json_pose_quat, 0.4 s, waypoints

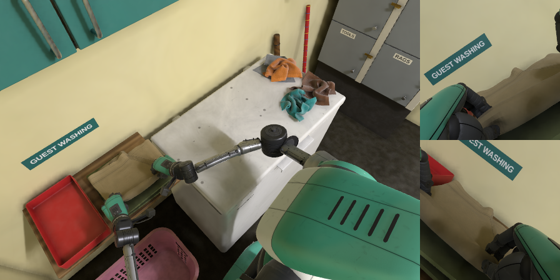R 621 34 919, 27 10 -96, 96 4 27, 0, tips 18 48 121, 22 64 127, 3 61 125, -13 54 122, -28 55 109. L 657 208 916, 46 -21 -86, -85 17 -49, 2, tips 16 -40 123, 21 -59 126, 4 -56 125, -13 -52 123, -27 -51 110. Base. Camera 105 254 1906, 39 -41 -83, -76 -65 -4
{"right": {"position": [0.621, 0.034, 0.919], "rotation": [0.065, 0.679, 0.719, 0.129], "gripper": 0.000, "thumb": [0.018, 0.048, 0.121], "index": [0.022, 0.064, 0.127], "middle": [0.003, 0.061, 0.125], "ring": [-0.013, 0.054, 0.122], "little": [-0.028, 0.055, 0.109]}, "left": {"position": [0.657, 0.208, 0.916], "rotation": [0.120, -0.601, 0.756, -0.231], "gripper": 0.002, "thumb": [0.016, -0.040, 0.123], "index": [0.021, -0.059, 0.126], "middle": [0.004, -0.056, 0.125], "ring": [-0.013, -0.052, 0.123], "little": [-0.027, -0.051, 0.110]}, "base": [0.000, 0.000, 0.000]}

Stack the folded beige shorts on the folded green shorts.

{"right": {"position": [0.612, 0.035, 0.907], "rotation": [0.080, 0.677, 0.718, 0.142], "thumb": [0.020, 0.076, 0.104], "index": [0.019, 0.035, 0.115], "middle": [0.004, 0.049, 0.120]}, "left": {"position": [0.648, 0.209, 0.905], "rotation": [0.117, -0.599, 0.757, -0.233], "gripper": 0.000, "thumb": [0.020, -0.077, 0.102], "index": [0.019, -0.033, 0.114], "middle": [0.004, -0.043, 0.119], "ring": [-0.012, -0.049, 0.122]}}
